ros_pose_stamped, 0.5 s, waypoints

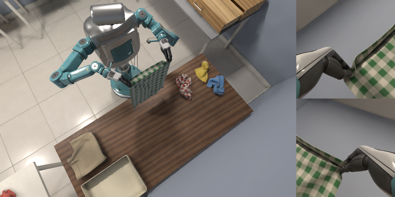R 512 -152 557, 70 40 -60, 61 12 78, 0, tips 14 40 126, 21 51 126, 4 50 126. L 516 150 556, 76 -17 -62, -61 14 -78, 0, tips 14 -34 125, 17 -47 124, 5 -48 126. Base. Camera 886 -271 1487, -24 17 -96, 57 82 0
right_pose: {position: {x: 0.5115, y: -0.1517, z: 0.5569}, orientation: {x: 0.524, y: 0.725, z: 0.408, w: 0.185}}
right_gripper: {position: 0.0000}
right_thumb: {thumb_x: 0.0138, thumb_y: 0.0401, thumb_z: 0.1261}
right_index: {index_x: 0.0206, index_y: 0.0511, index_z: 0.1258}
right_middle: {middle_x: 0.0038, middle_y: 0.0502, middle_z: 0.1262}
left_pose: {position: {x: 0.5157, y: 0.1499, z: 0.5558}, orientation: {x: -0.562, y: 0.703, z: -0.341, w: 0.271}}
left_gripper: {position: 0.0000}
left_thumb: {thumb_x: 0.0137, thumb_y: -0.0339, thumb_z: 0.1251}
left_index: {index_x: 0.0174, index_y: -0.0474, index_z: 0.1243}
left_middle: {middle_x: 0.0048, middle_y: -0.0481, middle_z: 0.1264}
base: {forward: 0.0000, left: 0.0000, turn_left: 0.000}

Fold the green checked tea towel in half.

right_pose: {position: {x: 0.4985, y: -0.1505, z: 0.5245}, orientation: {x: 0.529, y: 0.725, z: 0.400, w: 0.187}}
right_thumb: {thumb_x: 0.0178, thumb_y: 0.0676, thumb_z: 0.1163}
right_index: {index_x: 0.0193, index_y: 0.0335, index_z: 0.1186}
right_middle: {middle_x: 0.0048, middle_y: 0.0409, middle_z: 0.1212}
left_pose: {position: {x: 0.5015, y: 0.1516, z: 0.5239}, orientation: {x: -0.563, y: 0.706, z: -0.335, w: 0.269}}
left_thumb: {thumb_x: 0.0169, thumb_y: -0.0568, thumb_z: 0.1169}
left_index: {index_x: 0.0196, index_y: -0.0355, index_z: 0.1196}
left_middle: {middle_x: 0.0050, middle_y: -0.0405, middle_z: 0.1220}
